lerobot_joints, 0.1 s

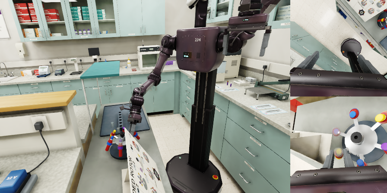R joints 16 17 -24 80 -27 -47 79, 604 -117 134, 54 22 -81, -31 -85 -43, 24. L joints -7 144 20 100 -84 54 117, 421 355 608, 0 0 -100, 0 -100 0, 110. Torso joints 941. Base. Camera 1098 518 684, -66 -66 -36, -70 72 -5
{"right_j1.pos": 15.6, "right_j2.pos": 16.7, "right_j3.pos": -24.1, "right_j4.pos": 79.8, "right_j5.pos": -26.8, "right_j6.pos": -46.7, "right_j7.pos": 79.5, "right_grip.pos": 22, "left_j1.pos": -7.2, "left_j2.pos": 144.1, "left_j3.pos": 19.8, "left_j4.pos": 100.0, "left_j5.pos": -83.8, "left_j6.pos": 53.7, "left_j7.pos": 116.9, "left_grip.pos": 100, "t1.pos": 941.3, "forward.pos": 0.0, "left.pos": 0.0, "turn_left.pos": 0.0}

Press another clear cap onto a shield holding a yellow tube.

{"right_j1.pos": 17.7, "right_j2.pos": 15.2, "right_j3.pos": -21.0, "right_j4.pos": 76.7, "right_j5.pos": -33.6, "right_j6.pos": -47.4, "right_j7.pos": 81.0, "right_grip.pos": 14, "left_j1.pos": -7.3, "left_j2.pos": 144.1, "left_j3.pos": 19.8, "left_j4.pos": 100.0, "left_j5.pos": -83.7, "left_j6.pos": 53.6, "left_j7.pos": 117.0, "left_grip.pos": 100, "t1.pos": 941.4, "forward.pos": 0.1, "left.pos": 0.0, "turn_left.pos": 0.0}
